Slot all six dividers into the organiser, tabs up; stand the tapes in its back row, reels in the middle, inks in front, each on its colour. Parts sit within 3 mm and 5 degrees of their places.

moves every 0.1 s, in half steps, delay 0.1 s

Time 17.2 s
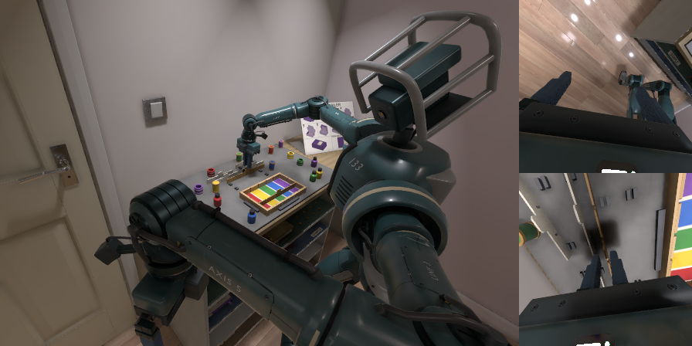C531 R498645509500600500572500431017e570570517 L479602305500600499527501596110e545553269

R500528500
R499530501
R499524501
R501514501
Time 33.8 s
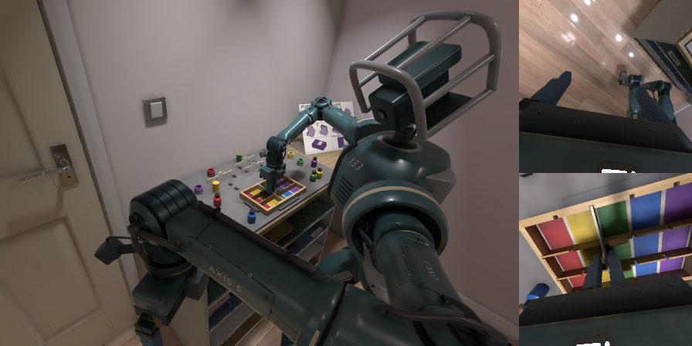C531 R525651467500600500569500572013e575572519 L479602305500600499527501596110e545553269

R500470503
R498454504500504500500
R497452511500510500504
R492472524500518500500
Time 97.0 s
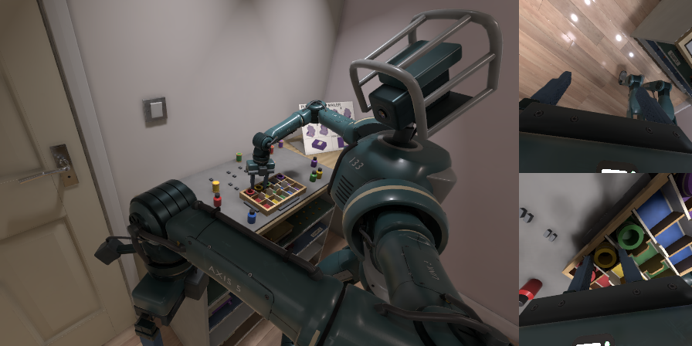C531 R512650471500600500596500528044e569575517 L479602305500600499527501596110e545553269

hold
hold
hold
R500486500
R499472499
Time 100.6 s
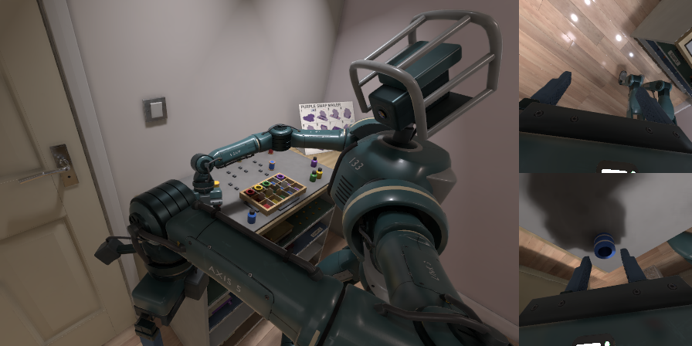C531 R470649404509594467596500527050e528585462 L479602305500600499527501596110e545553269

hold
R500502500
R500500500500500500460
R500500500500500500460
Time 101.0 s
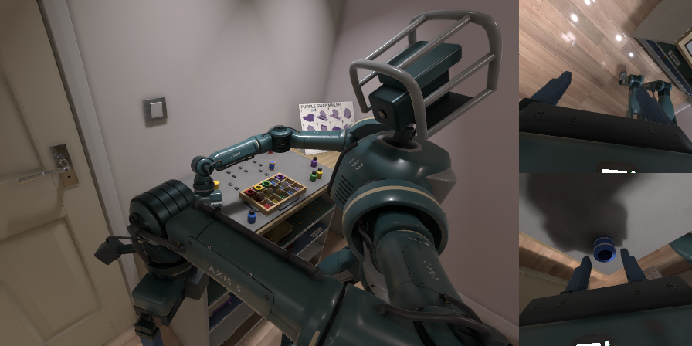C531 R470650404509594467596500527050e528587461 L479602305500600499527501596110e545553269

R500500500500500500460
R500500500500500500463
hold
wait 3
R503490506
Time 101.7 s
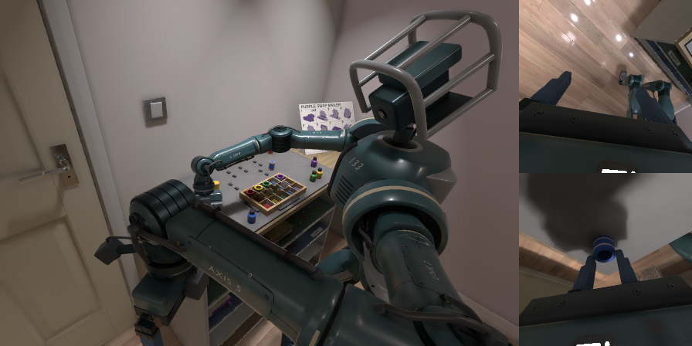C531 R470650404509594467596500527034e528587461 L479602305500600499527501596110e545553269

R509476513
R521450529
R534434547
R548440568
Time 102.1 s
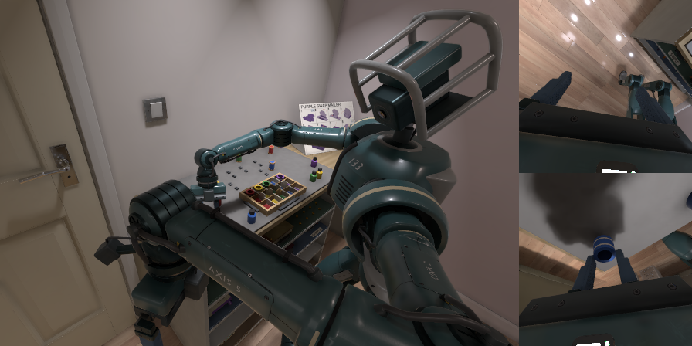C531 R473643408509594468596500527034e529583467 L479602305500600499527501596110e545553269

R557458578
R561480582
R562494584
R562500584
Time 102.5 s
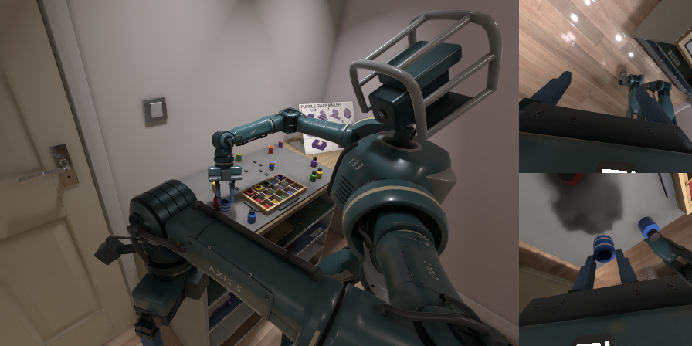C531 R485635425508594467596501527034e537577488 L479602305500600499527501596110e545553269

R560500584e564490574
R560502584
R560502584
R561500582
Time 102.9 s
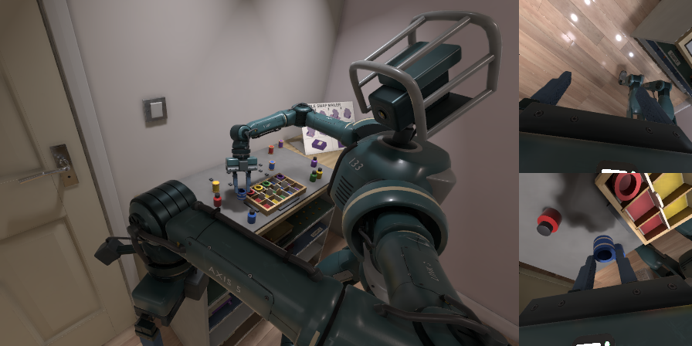C531 R498635443509594467596501527034e551576505 L479602305500600499527501596110e545553269

R561500582
R560500584499498499500
R558502582
R561502582
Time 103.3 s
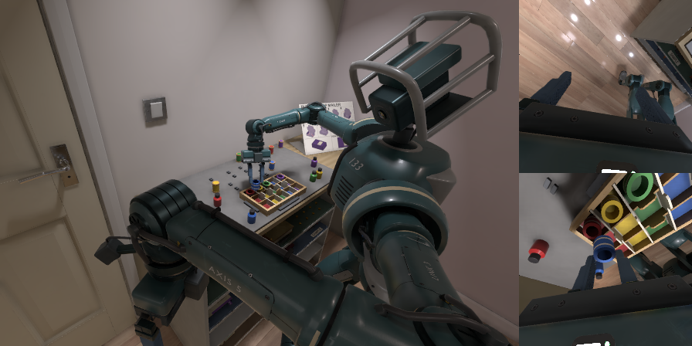C531 R511635462509594467596501528034e569577516 L479602305500600499527501596110e545553269

R560500581e581496527
R557500578e578494521
R554500575
R544502560
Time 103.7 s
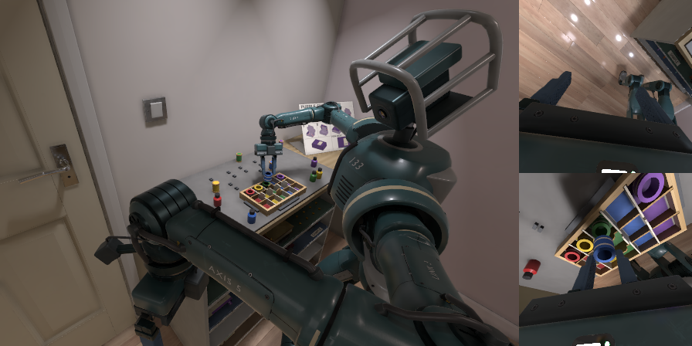C531 R524635479509594467596501528034e587577523 L479602305500600499527501596110e545553269

R530504543
R517518525
R508530512
R501528504
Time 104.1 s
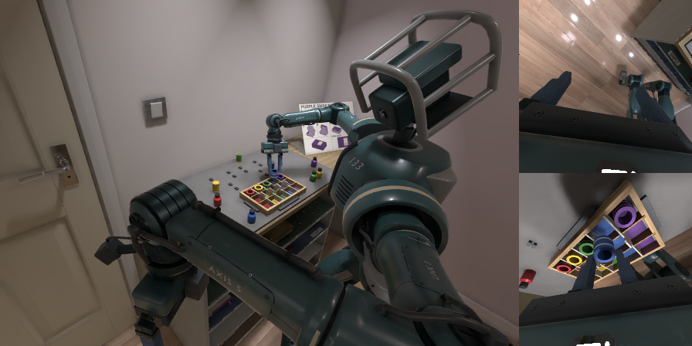C531 R529638487510594467596500528034e597578524 L479602305500600499527501596110e545553269

R499518501
R500508500
hold
hold
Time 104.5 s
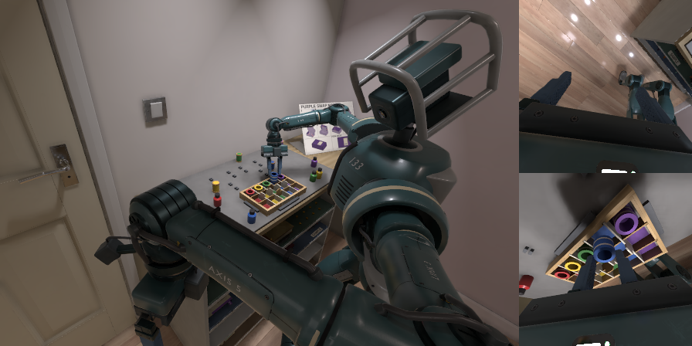C531 R529641488510594467596500528034e597579524 L479602305500600499527501596110e545553269

R500504500501500501500
R500512500
R500524500
R500530500
R500528500
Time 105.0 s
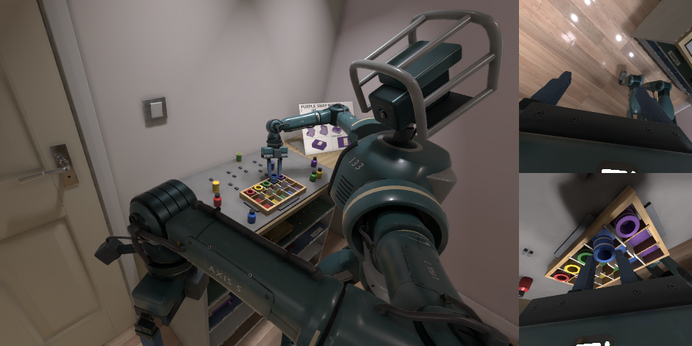C531 R529644488509594468596500528034e597579524 L479602305500600499527501596110e545553269

R500522500
R500514500
R500506500500500500510
R500502500500500500507
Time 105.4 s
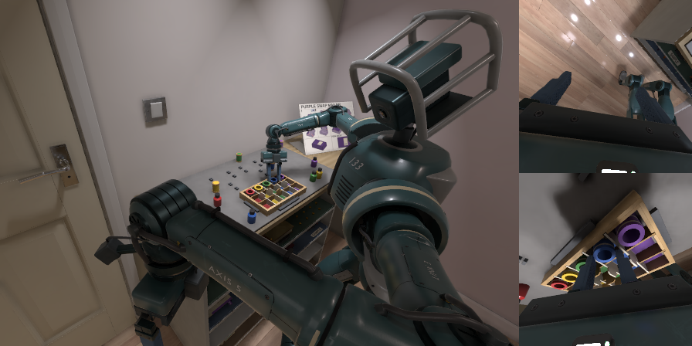C531 R529649488509594468596501528035e596581524 L479602305500600499527501596110e545553269

hold
hold
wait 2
R500486500
R499474501
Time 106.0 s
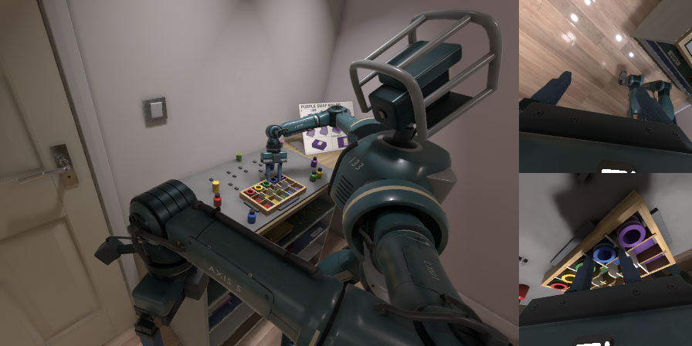C531 R529649488509594468596501528041e596581524 L479602305500600499527501596110e545553269

R496470504503498500500
R494474511504496502505
R479484530511492503500
R464496549518488505500
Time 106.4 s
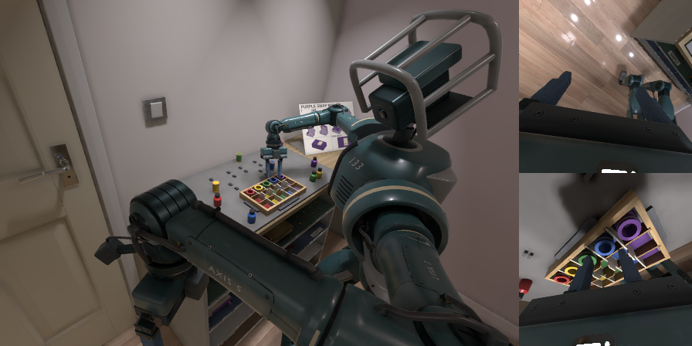C531 R529643489509595469596501529046e596579524 L479602305500600499527501596110e545553269

R449502565522484507500e462490497
R441502578526480511500e459488494
R438502583529478514500
R438502583529480514500
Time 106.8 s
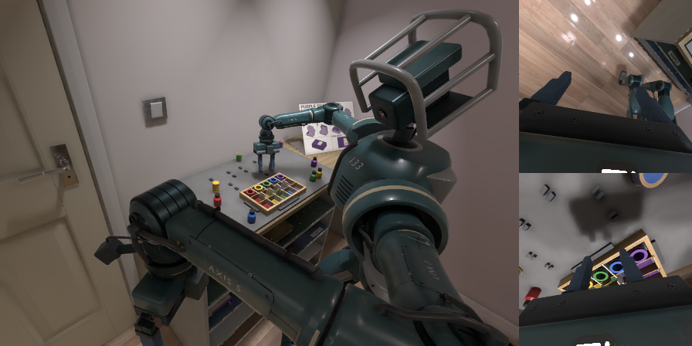C531 R518643502506599486591500540046e589578523 L479602305500600499527501596110e545553269

R436500582529480514500
R434500582529478517500
R435500580527478518500
R435500583526480520500
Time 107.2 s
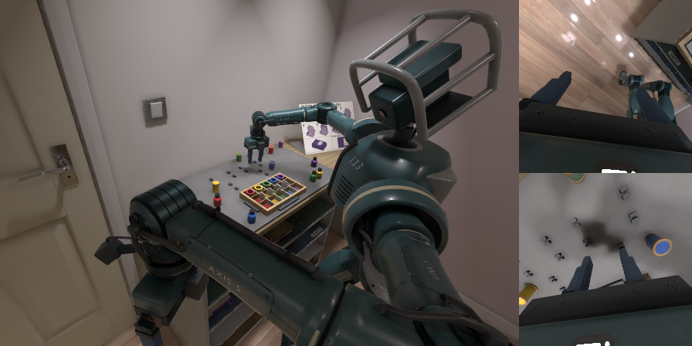C531 R504643520496600507584500554046e582577522 L479602305500600499527501596110e545553269

R434498579523480520500
R437498576523480520500
R447498564520484517500
R458498549516486515500
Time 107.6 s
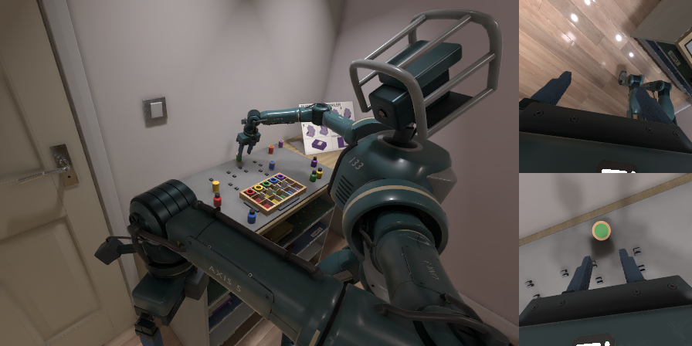C531 R490643537480595522575500566046e576579520 L479602305500600499527501596110e545553269

R473500530509492510500
R487500515505496506500
hold
hold
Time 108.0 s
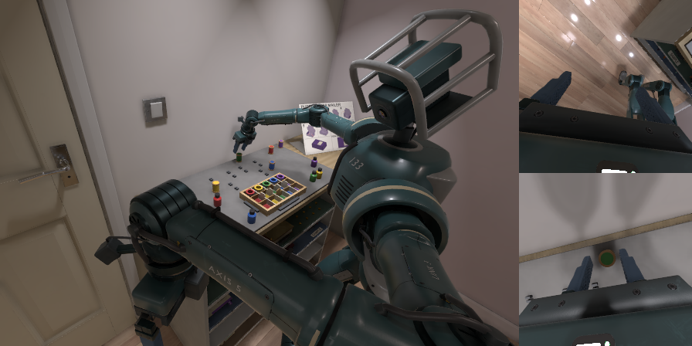C531 R484642545471592528570500571046e574580519 L479602305500600499527501596110e545553269

R500502500
hold
R500502500
R500510500
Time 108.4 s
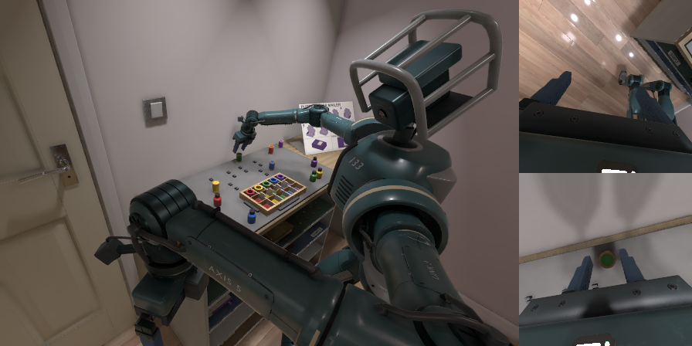C531 R484642545471591529570500571046e574580519 L479602305500600499527501596110e545553269

R501520501e499500499
R500522500
R500516500
hold
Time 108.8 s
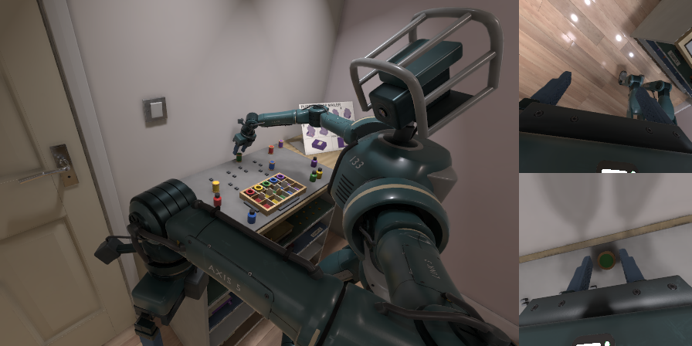C531 R484646545471591528570500571046e573580518 L479602305500600499527501596110e545553269

hold
R500500500500500500460
R500500500500500500460
R500500500500500500460
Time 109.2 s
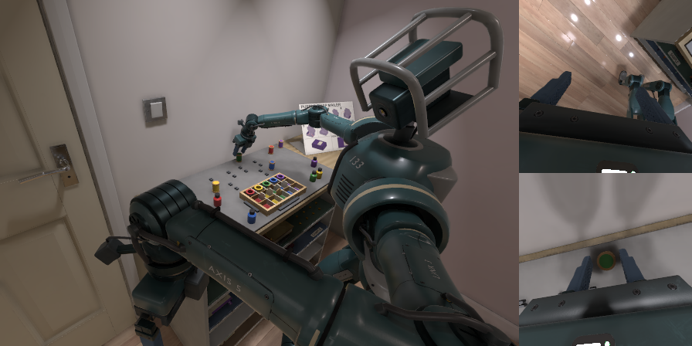C531 R484647545471591529570500571046e573581518 L479602305500600499527501596110e545553269

R500500500500500500463
hold
hold
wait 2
R503490494
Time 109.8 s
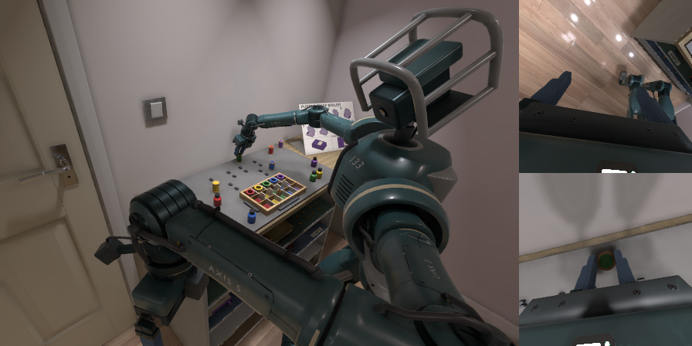C531 R484647545471591529570500571030e573581518 L479602305500600499527501596110e545553269

R508476488500504500500
R519452470500510500500
R531436451500514500500
R543440434500518500500
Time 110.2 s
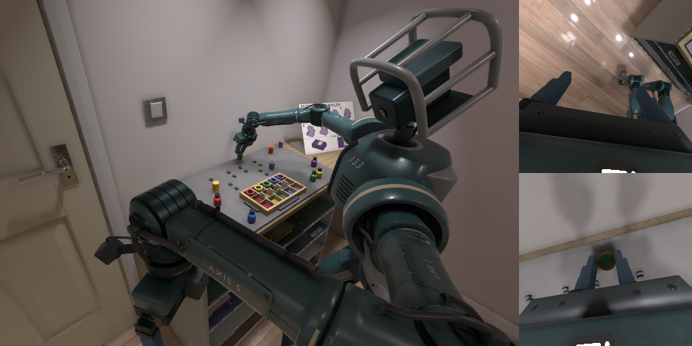C531 R486641542472591530572500569030e576578520 L479602305500600499527501596110e545553269

R551458422499522499500
R552478415499524499500
R552494415499524499500
R554500413499524499500
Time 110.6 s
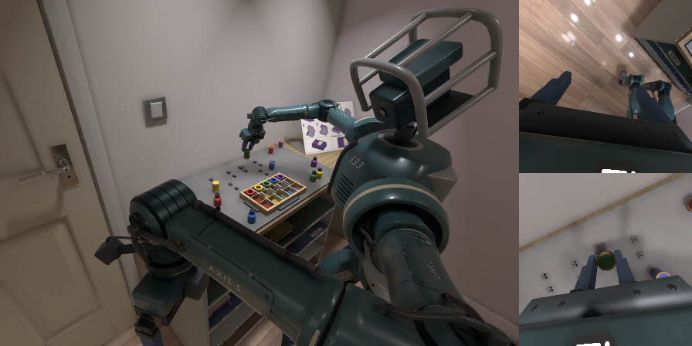C531 R496632526476591534582500557030e583574522 L479602305500600499527501596110e545553269

R555502412499524499500
R555502412500524500500e496494498
R555502412500524500500e489492497
R554500413499524499500
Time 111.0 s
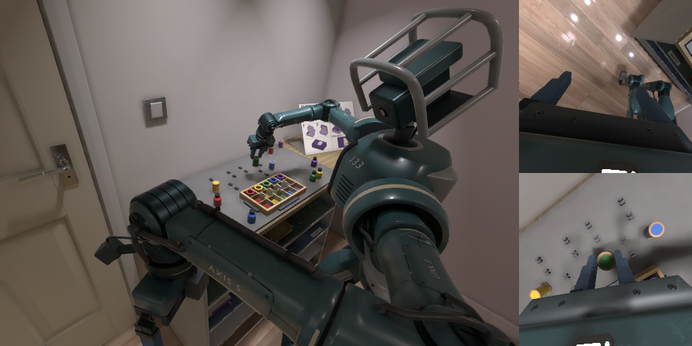C531 R508631507482591537591501542030e584574522 L479602305500600499527501596110e545553269

R554500413500524497500
R554502413500524497500
R552502415499522499500
R548502425499520499500
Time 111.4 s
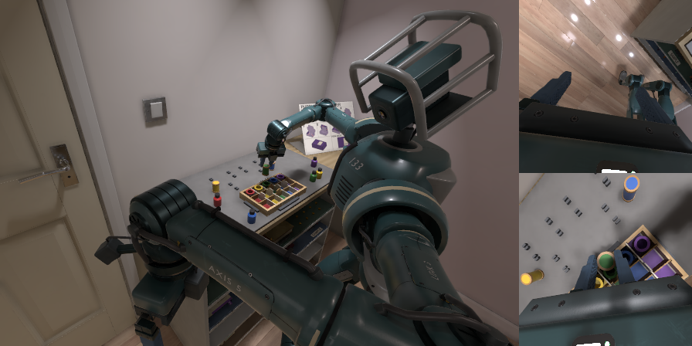C531 R520631488489591540597500525030e578573520 L479602305500600499527501596110e545553269

R538502438499518499500
R526502457500512500500
R514506477500506500500
R506520489
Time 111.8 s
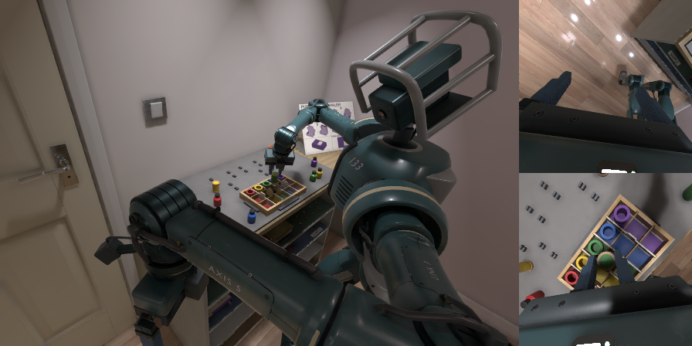C531 R529632475494591541599500513030e570574517 L479602305500600499527501596110e545553269

R502530496
R500526500
R500518500
hold
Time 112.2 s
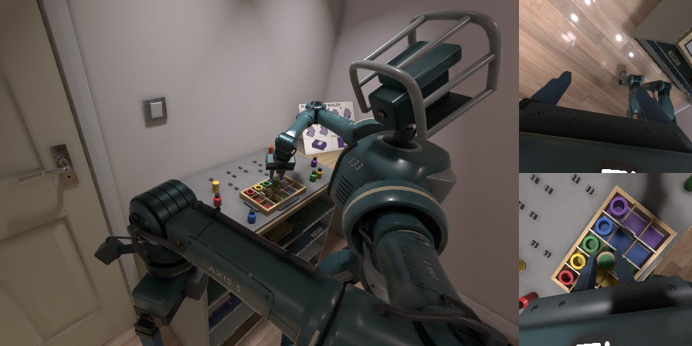C531 R529637473495591540599500511030e569576516 L479602305500600499527501596110e545553269

hold
hold
R499506501
R497514500
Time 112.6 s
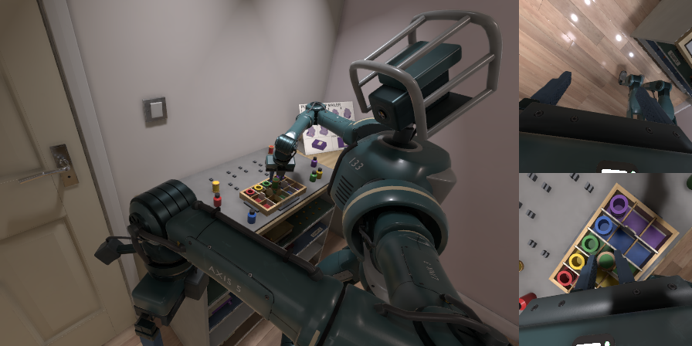C531 R529638473495591540599500512030e569577516 L479602305500600499527501596110e545553269

R499524499
R500530500e494506497
R500528500
R500522500
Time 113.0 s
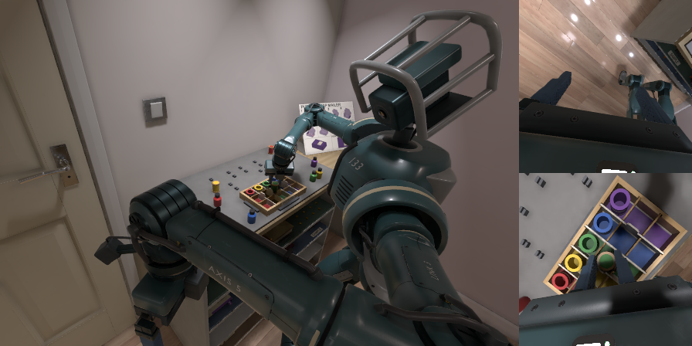C531 R529643474495591541599500511030e568578516 L479602305500600499527501596110e545553269

R501514499
R500508500500500500510
R500502500500500500508
hold
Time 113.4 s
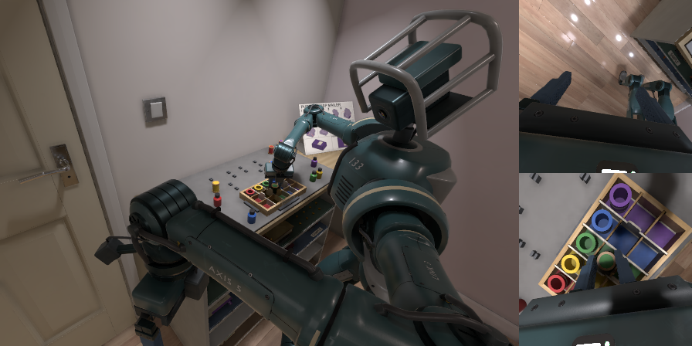C531 R529646473495591540599500511036e568579516 L479602305500600499527501596110e545553269

hold
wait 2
R500488500
R500478500
R500478503
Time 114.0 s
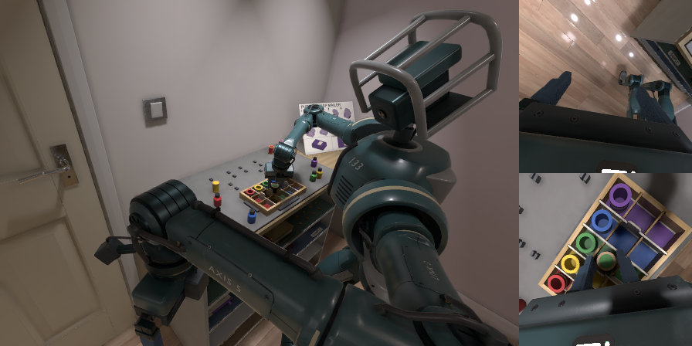C531 R529645473495591540599500511038e568579516 L479602305500600499527501596110e545553269

R501482510497502500500
R500490530493506498500
R500498551489510499508
R501502572483514499500
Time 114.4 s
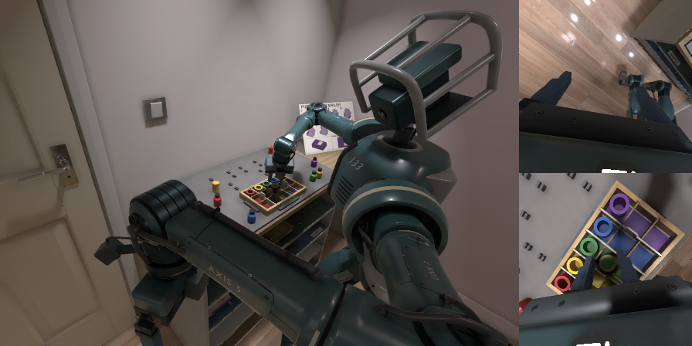C531 R529641478497593537600500508038e576577519 L479602305500600499527501596110e545553269

R501502588480518499500
R501502596479518500500
R499502598480518502500
R499502595480518502500
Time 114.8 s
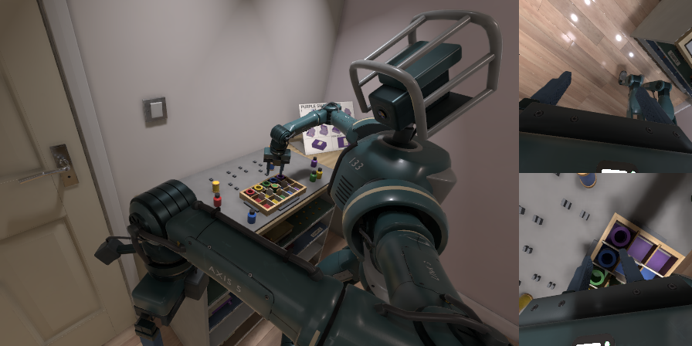C531 R529641497501597523600500496046e594578524 L479602305500600499527501596110e545553269

R499502595480518502500
R499500595480518502500
R497500589481518503500
R496502573486514505500
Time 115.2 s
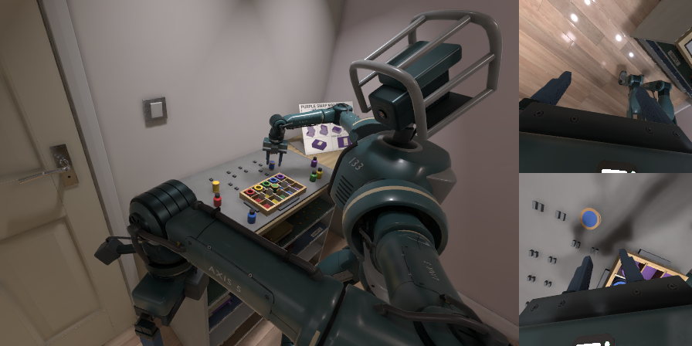C531 R529642515502600510599499484046e601578525 L479602305500600499527501596110e545553269

R499504555490510504500
R500508535494506503500
R499512517
R500508506500502500500
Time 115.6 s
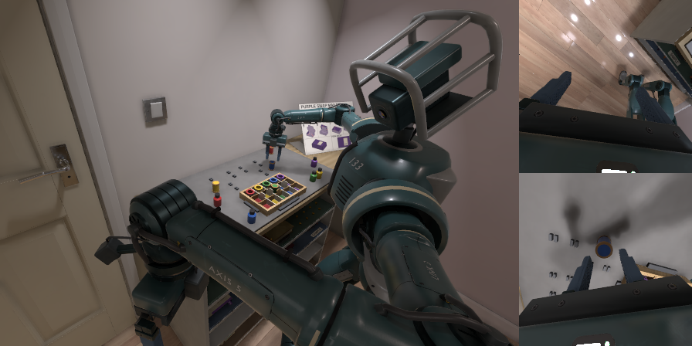C531 R529643528500600500597500476046e604579525 L479602305500600499527501596110e545553269

hold
hold
hold
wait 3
R500510500
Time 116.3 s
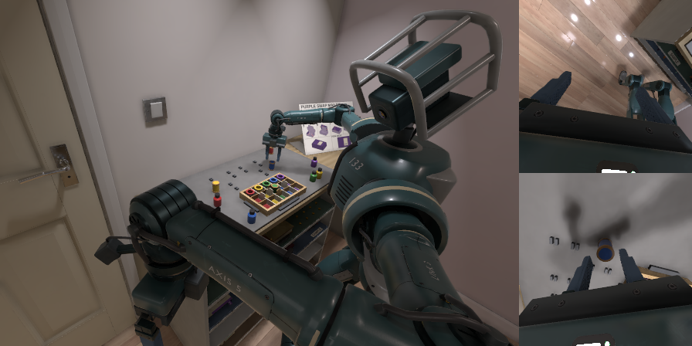C531 R528644529500600500597500475046e603579525 L479602305500600499527501596110e545553269

R500520500
R500522500e497496503
R500516500
hold
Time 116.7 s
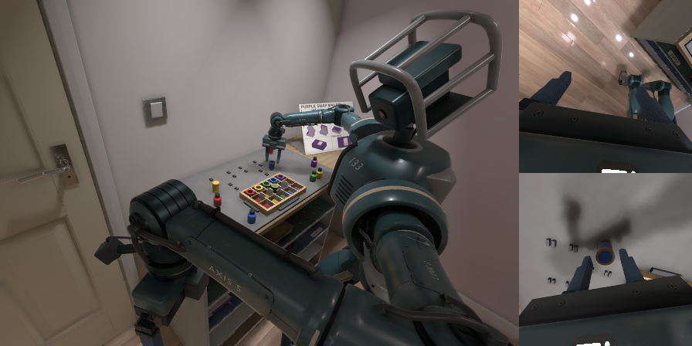C531 R529647529500600500597500475046e603579525 L479602305500600499527501596110e545553269

hold
hold
R500500500500500500460
R500500500500500500460
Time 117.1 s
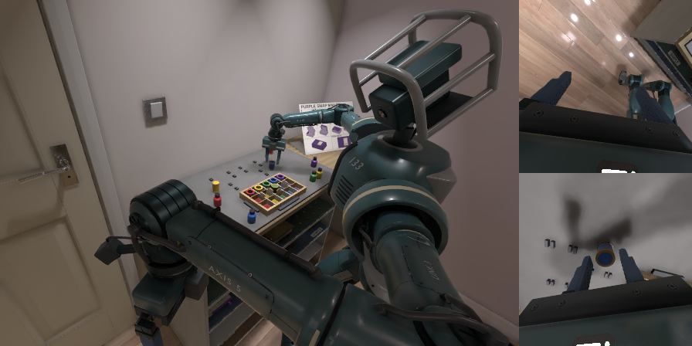C531 R529648529500600500597500475046e603579525 L479602305500600499527501596110e545553269

R500500500500500500460
R500500500500500500467
hold
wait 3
R500490494
